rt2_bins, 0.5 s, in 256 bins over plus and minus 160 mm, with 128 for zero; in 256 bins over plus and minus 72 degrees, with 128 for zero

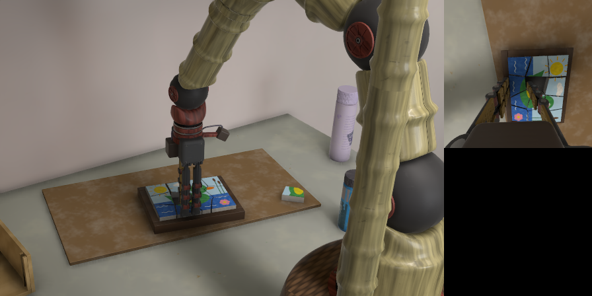R 600 -57 62, 1 0 -100, 92 -39 1, 44. Camera -343 728 851, 64 -61 -47, -67 -74 4

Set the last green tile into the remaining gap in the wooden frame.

0 116 92 137 128 128 119 158
